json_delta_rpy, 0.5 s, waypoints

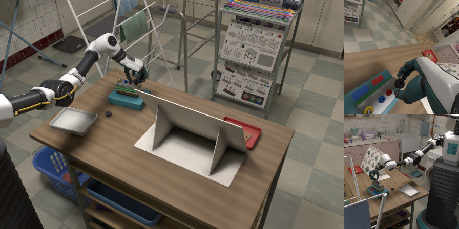R 618 -504 130, 0 0 -100, 17 -99 0, 28, tips 13 25 124, 24 68 125, 6 67 125, -9 41 57, -22 42 51. Base. Camera -612 -786 993, 76 7 -65, 9 -100 -1

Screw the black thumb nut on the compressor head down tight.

{"arm": {"position": {"x": -0.7, "y": -0.5, "z": 1.6}, "rotation": {"roll": -0.1, "pitch": -0.1, "yaw": 50.1}, "grip": 0.33, "thumb": {"thumb_x": 0.6, "thumb_y": -1.5, "thumb_z": 0.1}, "index": {"index_x": 0.0, "index_y": 2.0, "index_z": 0.0}, "middle": {"middle_x": 0.0, "middle_y": 2.0, "middle_z": 0.0}, "ring": {"ring_x": -0.8, "ring_y": -1.0, "ring_z": 6.0}, "little": {"little_x": 0.0, "little_y": -2.0, "little_z": 5.0}}}
